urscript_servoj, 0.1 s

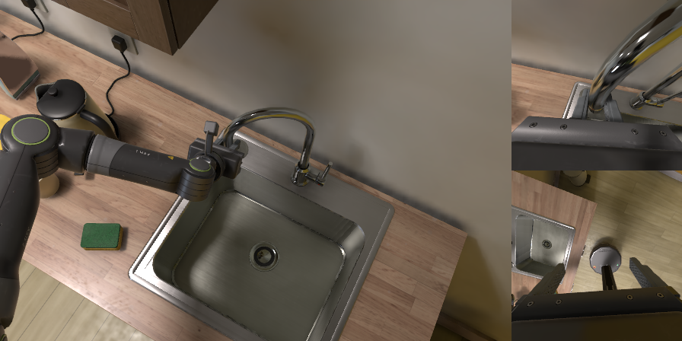R joints 120 -8 6 28 -116 34, 595 92 1482, 0 0 -100, 0 -100 0, 110. L joints -19 80 99 23 -71 96, 370 738 1132, 21 75 -62, 96 -27 0, 23. Torso joints 912. Camera 465 247 2039, -3 42 -91, 100 8 1
servoj([2.1008, -0.1396, 0.0996, 0.4813, -2.0256, 0.5956]) # right
rq_move(0) # right
servoj([-0.3333, 1.3923, 1.7252, 0.4079, -1.2322, 1.6830]) # left
rq_move(202) # left
set_torso([0.912])

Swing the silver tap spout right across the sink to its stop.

servoj([2.0874, -0.1397, 0.1230, 0.4787, -2.0356, 0.6013]) # right
servoj([-0.3238, 1.3883, 1.7202, 0.4102, -1.2314, 1.6770]) # left
rq_move(255) # left
